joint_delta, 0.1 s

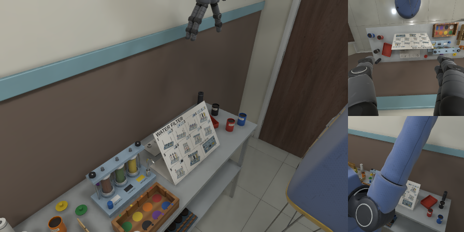R joints 149 10 -126 90 -70 58 72, 716 2 1555, 0 0 -100, 0 100 0, 152, tips 0 -92 177, 15 90 178, -15 90 178. Torso joints 842. Base. Camera 76 779 1822, 59 -56 -58, -68 -74 2

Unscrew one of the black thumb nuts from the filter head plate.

R501499500500499501500500 B515550526
